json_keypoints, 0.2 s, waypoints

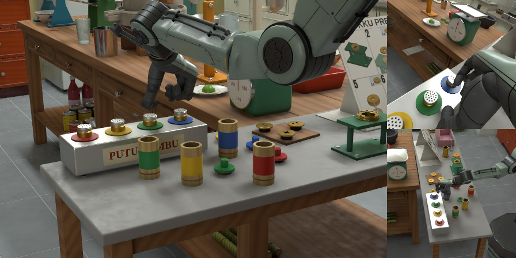R 762 -162 128, 32 0 -95, 6 -100 2, 29, tips 22 22 129, 22 90 131, 8 52 90, -13 48 80. Camera -219 866 520, 62 -72 -30, -76 -65 -2
{"arm": {"points": [723.9, -162.5, 241.7, 760.6, -137.8, 127.5, 763.5, -187.2, 128.4], "thumb": [21.8, 22.4, 128.8], "index": [21.8, 89.6, 130.6], "middle": [8.2, 52.4, 89.7], "ring": [-13.3, 48.3, 79.5]}}

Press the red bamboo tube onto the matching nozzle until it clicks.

{"arm": {"points": [717.0, -162.1, 243.6, 754.1, -137.7, 129.4, 756.8, -187.0, 130.4], "thumb": [21.6, 22.6, 128.7], "index": [22.0, 89.4, 130.2], "middle": [8.2, 52.4, 89.5], "ring": [-13.2, 48.3, 78.9]}}
